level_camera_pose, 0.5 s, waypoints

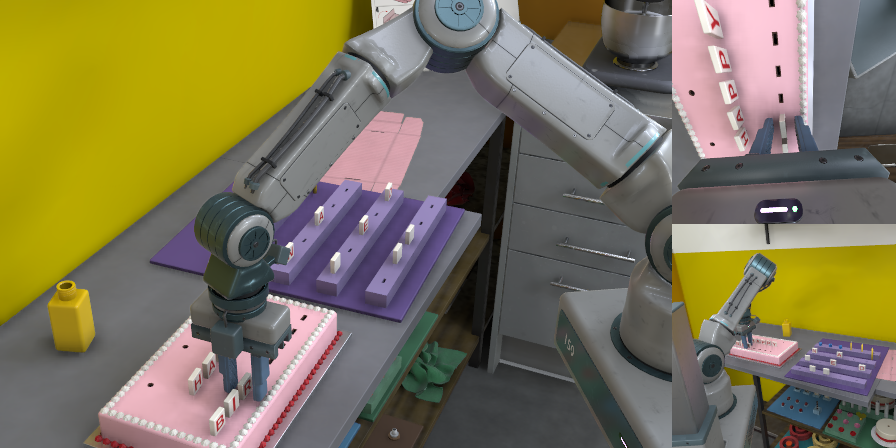R -111 741 875, 0 100 1, 92 0 -39, 30. Base. Camera 804, 0 50 86, 100 0 0
R472685469500600501592500461030 B500500500

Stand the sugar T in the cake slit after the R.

R472678470501600500592500461030
